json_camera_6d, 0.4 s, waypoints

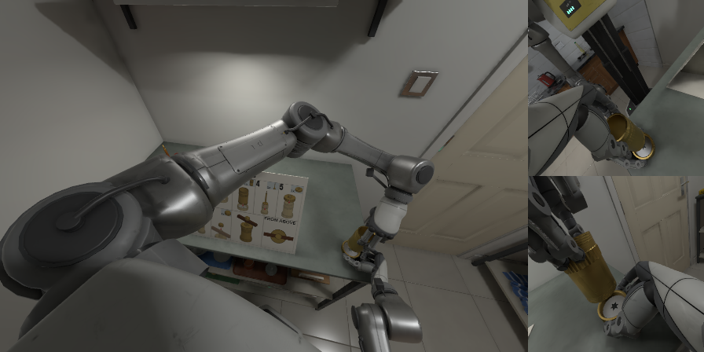R 329 276 656, -46 -16 87, 84 -39 37, 37, tips 13 14 134, 17 87 136, 7 48 68, -11 46 60. L 325 189 564, -1 69 73, 50 -63 60, 47, tips 13 -19 134, 26 -81 136, 7 -82 136, -11 -46 60. Base. Head 32 47. Camera 684, 0 -68 -73
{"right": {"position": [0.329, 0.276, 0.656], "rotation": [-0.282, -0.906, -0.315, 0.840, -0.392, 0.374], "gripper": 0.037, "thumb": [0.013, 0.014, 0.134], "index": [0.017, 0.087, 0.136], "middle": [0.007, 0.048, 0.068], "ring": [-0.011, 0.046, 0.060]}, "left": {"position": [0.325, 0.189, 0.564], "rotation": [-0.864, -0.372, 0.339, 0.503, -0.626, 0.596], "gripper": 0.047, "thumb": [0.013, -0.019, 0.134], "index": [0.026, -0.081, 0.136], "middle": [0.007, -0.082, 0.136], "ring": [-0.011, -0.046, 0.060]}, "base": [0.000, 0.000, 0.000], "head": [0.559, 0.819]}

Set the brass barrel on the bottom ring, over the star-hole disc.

{"right": {"position": [0.331, 0.278, 0.657], "rotation": [-0.291, -0.904, -0.314, 0.840, -0.398, 0.368], "gripper": 0.023, "thumb": [0.017, 0.040, 0.130], "index": [0.019, 0.059, 0.130], "middle": [0.007, 0.048, 0.068], "ring": [-0.011, 0.046, 0.060]}, "left": {"position": [0.329, 0.212, 0.589], "rotation": [-0.864, -0.368, 0.343, 0.503, -0.632, 0.589], "gripper": 0.032, "thumb": [0.014, -0.043, 0.129], "index": [0.025, -0.070, 0.133], "middle": [0.007, -0.069, 0.132], "ring": [-0.011, -0.046, 0.061]}, "base": [0.000, 0.000, -0.001], "head": [0.558, 0.819]}
